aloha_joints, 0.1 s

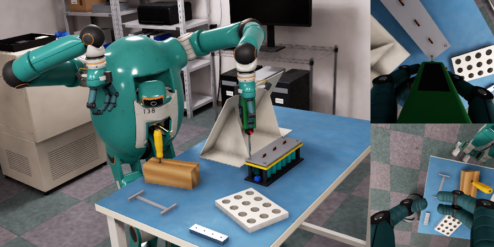R joints 89 87 -48 107 -71 109 105, 402 -332 333, 0 0 -100, -51 86 0, 14, tips 0 -16 129, 12 15 131, -12 15 131. L joints 110 45 -89 73 -72 85 23, 555 115 221, 1 0 -100, 89 -45 0, 36, tips 0 27 145, 12 -26 146, -12 -26 146. Torso joints 473. Base. Camera 1697 -846 793, -79 49 -35, 55 83 -8
[1.926, 0.785, -1.557, 1.281, -1.264, 1.480, 0.398, 0.29, 0.000, 0.027, 0.145, 0.012, -0.026, 0.146, -0.012, -0.026, 0.146, 1.552, 1.516, -0.844, 1.860, -1.239, 1.902, 1.835, 0.11, 0.000, -0.016, 0.129, 0.012, 0.015, 0.131, -0.012, 0.015, 0.131, 0.473, 0.000, 0.000, 0.000]

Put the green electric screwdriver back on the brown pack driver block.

[1.939, 0.785, -1.551, 1.277, -1.255, 1.498, 0.399, 0.17, 0.000, 0.003, 0.136, 0.012, -0.007, 0.141, -0.012, -0.007, 0.141, 1.549, 1.516, -0.845, 1.861, -1.239, 1.900, 1.834, 0.11, 0.000, -0.016, 0.130, 0.012, 0.014, 0.131, -0.012, 0.015, 0.131, 0.473, 0.000, 0.000, 0.000]
